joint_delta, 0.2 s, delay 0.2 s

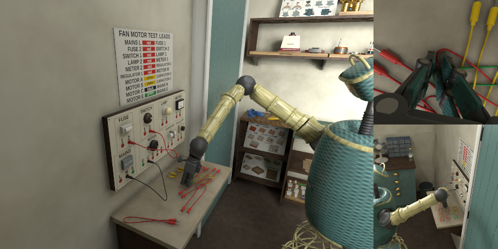R joints 124 23 45 105 -81 -54 -96, 775 -73 806, 26 -6 -96, -22 -98 0, 13. Torso joints 482. Base. Camera 617 921 1500, 15 -93 -34, -99 -17 2

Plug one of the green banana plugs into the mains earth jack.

R500498495500497504502487 B500500500
